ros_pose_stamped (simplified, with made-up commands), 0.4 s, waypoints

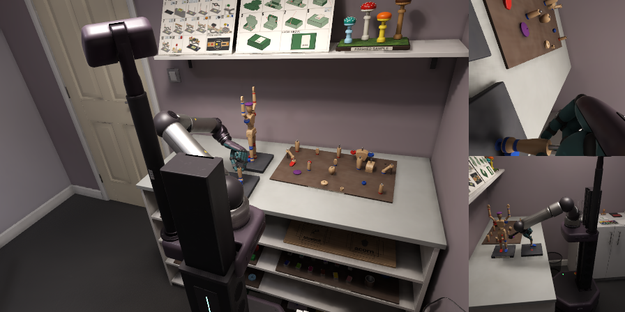R 429 123 105, -54 -17 -83, 21 -97 6, 6, tips 12 33 123, 15 62 125, 7 45 62, -10 43 56, -22 41 51. Base. Camera -644 -398 859, 77 39 -50, 39 -91 -10
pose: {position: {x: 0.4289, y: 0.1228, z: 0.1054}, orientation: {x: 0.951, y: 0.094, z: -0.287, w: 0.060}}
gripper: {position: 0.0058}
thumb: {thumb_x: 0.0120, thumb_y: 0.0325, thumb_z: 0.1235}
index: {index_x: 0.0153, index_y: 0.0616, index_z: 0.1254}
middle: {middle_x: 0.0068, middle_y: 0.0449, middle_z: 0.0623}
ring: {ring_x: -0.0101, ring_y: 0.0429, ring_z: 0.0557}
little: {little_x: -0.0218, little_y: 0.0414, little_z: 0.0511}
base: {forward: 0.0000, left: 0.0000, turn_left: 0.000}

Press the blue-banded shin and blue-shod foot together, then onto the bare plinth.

pose: {position: {x: 0.4288, y: 0.1234, z: 0.0967}, orientation: {x: 0.951, y: 0.094, z: -0.287, w: 0.060}}
gripper: {position: 0.0000}
thumb: {thumb_x: 0.0149, thumb_y: 0.0492, thumb_z: 0.1177}
index: {index_x: 0.0178, index_y: 0.0452, index_z: 0.1194}
middle: {middle_x: 0.0067, middle_y: 0.0450, middle_z: 0.0623}
ring: {ring_x: -0.0104, ring_y: 0.0437, ring_z: 0.0556}
little: {little_x: -0.0214, little_y: 0.0414, little_z: 0.0512}
base: {forward: -0.0001, left: 0.0001, turn_left: 0.000}
